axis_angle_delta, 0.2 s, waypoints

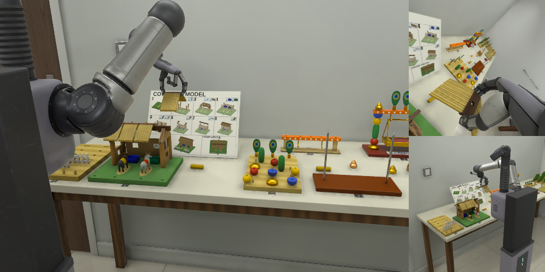R 487 -212 1085, 1 0 -100, 0 -100 0, 52, tips 12 8 104, 20 72 105, 5 72 105, -9 35 49. Base. Camera -590 -536 1296, 93 19 -32, 19 -98 -3

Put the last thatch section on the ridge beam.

position: -0.1 0.0 0.0; rotation: 0.93 0.37 -0.02 0.1; gripper: 3.7; thumb: 0.2 0.7 0.0; index: 0.0 -0.3 0.0; middle: -0.1 -0.4 -0.1; ring: 0.0 0.0 0.0
base: -2.3 3.4 -0.1
